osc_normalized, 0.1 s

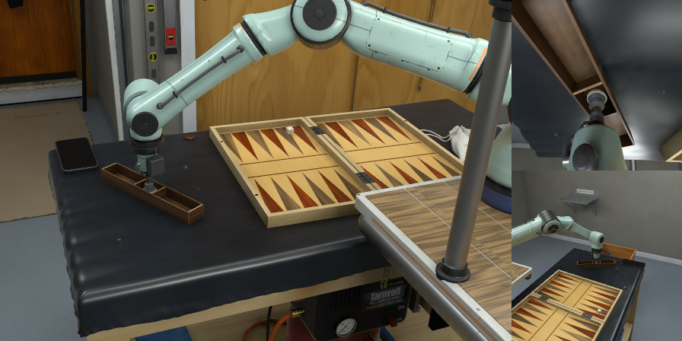R 640 563 16, 0 0 -100, 30 -95 0, 0. Camera -505 781 670, 82 -33 -46, -36 -93 3

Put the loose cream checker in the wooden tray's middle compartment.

[-0.002, 0.000, -0.022, -0.003, 0.003, 0.000, -1.00]
